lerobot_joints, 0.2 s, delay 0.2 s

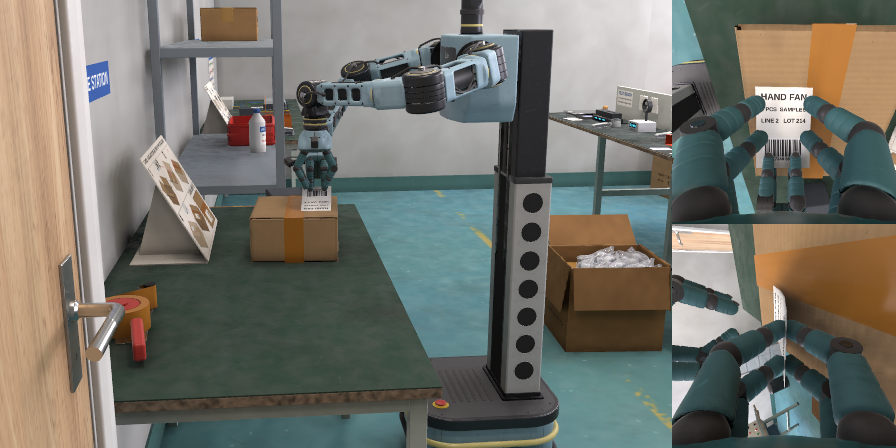R joints 79 12 -114 74 -14 18 -90, 491 154 902, 6 87 -49, -4 -49 -87, 0, tips 19 -4 130, 19 6 130, -19 5 130, -19 -5 129. L joints 77 51 -83 96 81 -87 -140, 499 238 937, 0 0 -100, 100 -8 0, 32, tips 19 25 131, 19 -24 131, -19 -23 131, -19 24 131. Torso joints 732. Base. Camera 603 2203 1328, -8 -97 -25, -100 8 -1
{"right_j1.pos": 78.9, "right_j2.pos": 12.5, "right_j3.pos": -113.6, "right_j4.pos": 74.2, "right_j5.pos": -14.2, "right_j6.pos": 18.2, "right_j7.pos": -90.2, "right_grip.pos": 0, "right_thumb_x.pos": 18.8, "right_thumb_y.pos": -3.6, "right_thumb_z.pos": 130.0, "right_index_x.pos": 18.6, "right_index_y.pos": 5.8, "right_index_z.pos": 130.5, "right_middle_x.pos": -18.6, "right_middle_y.pos": 4.7, "right_middle_z.pos": 130.0, "right_ring_x.pos": -18.6, "right_ring_y.pos": -4.8, "right_ring_z.pos": 129.5, "left_j1.pos": 76.6, "left_j2.pos": 50.7, "left_j3.pos": -83.1, "left_j4.pos": 95.7, "left_j5.pos": 81.1, "left_j6.pos": -87.3, "left_j7.pos": -139.6, "left_grip.pos": 29, "left_thumb_x.pos": 18.7, "left_thumb_y.pos": 24.5, "left_thumb_z.pos": 131.5, "left_index_x.pos": 18.6, "left_index_y.pos": -24.0, "left_index_z.pos": 131.2, "left_middle_x.pos": -18.6, "left_middle_y.pos": -23.4, "left_middle_z.pos": 131.1, "left_ring_x.pos": -18.6, "left_ring_y.pos": 24.0, "left_ring_z.pos": 131.3, "t1.pos": 731.5, "forward.pos": 0.0, "left.pos": 0.0, "turn_left.pos": 0.0}

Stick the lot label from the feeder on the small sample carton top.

{"right_j1.pos": 84.2, "right_j2.pos": 8.9, "right_j3.pos": -120.5, "right_j4.pos": 73.7, "right_j5.pos": -14.1, "right_j6.pos": 17.3, "right_j7.pos": -84.1, "right_grip.pos": 0, "right_thumb_x.pos": 18.8, "right_thumb_y.pos": 25.2, "right_thumb_z.pos": 109.1, "right_index_x.pos": 18.6, "right_index_y.pos": -35.2, "right_index_z.pos": 93.0, "right_middle_x.pos": -18.6, "right_middle_y.pos": -33.7, "right_middle_z.pos": 94.7, "right_ring_x.pos": -18.6, "right_ring_y.pos": 32.2, "right_ring_z.pos": 97.5, "left_j1.pos": 74.9, "left_j2.pos": 47.5, "left_j3.pos": -87.4, "left_j4.pos": 94.2, "left_j5.pos": 79.2, "left_j6.pos": -82.2, "left_j7.pos": -137.1, "left_grip.pos": 29, "left_thumb_x.pos": 18.7, "left_thumb_y.pos": 24.3, "left_thumb_z.pos": 131.0, "left_index_x.pos": 18.6, "left_index_y.pos": -24.1, "left_index_z.pos": 131.4, "left_middle_x.pos": -18.6, "left_middle_y.pos": -23.8, "left_middle_z.pos": 131.2, "left_ring_x.pos": -18.6, "left_ring_y.pos": 23.7, "left_ring_z.pos": 131.4, "t1.pos": 730.3, "forward.pos": -0.1, "left.pos": -0.1, "turn_left.pos": 0.0}
